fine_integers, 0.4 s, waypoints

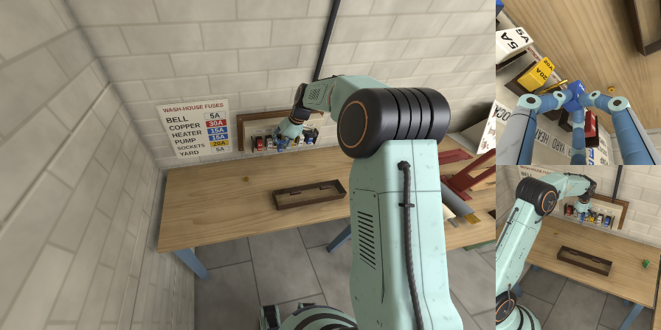R 636 31 1011, 19 18 -97, -61 79 2, 13, tips 0 -19 145, 7 4 141, -15 9 145. Base. Head -3 48. Camera 51 207 1535, 66 -3 -75, -4 -100 0
63557,3109,101122,-9258,27434,1577,1341,0,-1866,14507,665,419,14138,-1506,909,14507,0,0,0,-437,8423

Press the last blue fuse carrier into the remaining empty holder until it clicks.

64663,3383,101020,-9055,27153,1127,0,0,434,13107,-152,-82,13623,294,-1491,12807,4,1,0,-438,8420
